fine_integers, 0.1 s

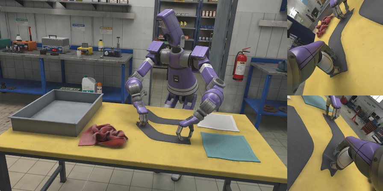R 632 40 816, 1 1 -100, 52 85 2, 25, tips 15 27 124, 21 67 125, 4 66 125, -12 67 122. L 653 334 816, 16 7 -99, -53 84 -3, 26, tips 14 -26 124, 21 -68 125, 4 -66 125, -12 -67 122. Base. Camera 1742 684 1453, -81 -47 -33, -52 85 5
63159,3972,81611,8525,30167,220,2499,1463,2652,12424,2096,6658,12543,407,6644,12517,-1243,6684,12173,65269,33360,81606,-8299,28515,317,2609,1434,-2589,12422,2071,-6768,12510,416,-6630,12534,-1236,-6698,12167,0,0,0

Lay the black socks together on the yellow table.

63280,4224,81516,8521,30165,237,1688,1460,3049,12425,2096,6155,12544,407,6136,12519,-1243,6180,12174,65342,33156,81406,-8305,28541,371,1868,1536,-2980,12422,2071,-6369,12512,416,-6126,12534,-1236,-6194,12168,-25,9,2
